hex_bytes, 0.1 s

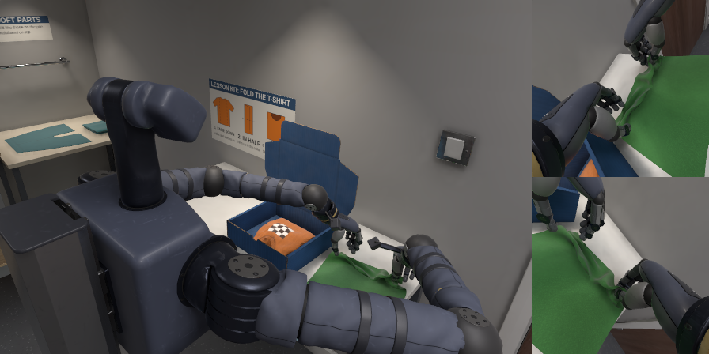R 374 693 775, -3 100 7, 31 -6 95, 0, tips 16 47 121, 17 58 126, 4 53 124, -12 50 122, -28 53 109. L 249 670 866, 3 100 2, -96 3 -26, 36, tips 15 -21 124, 21 -72 126, 4 -72 125, -13 -73 122, -28 -75 109. Base. Camera 1549, 1 44 90, 100 -1 0

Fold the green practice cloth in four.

8087E682D81C800801FF28008008008008008008008008008008008008008008008008008008008008009FB800800800800800800800800800800800800800800800800800800
